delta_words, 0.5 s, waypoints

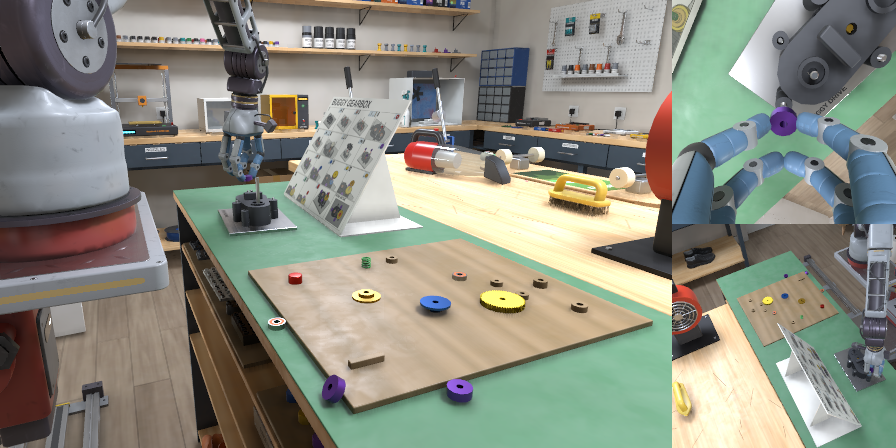R -223 192 1135, -12 99 8, -50 1 -87, 19, tips 18 -18 147, 18 18 147, -18 6 144, -18 -7 144. Base. Camera 289, 0 27 96, 100 0 0

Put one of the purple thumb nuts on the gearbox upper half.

R down 24 tipaway 0 close 15t500509497i500487495m500497499r500503499 B500500500
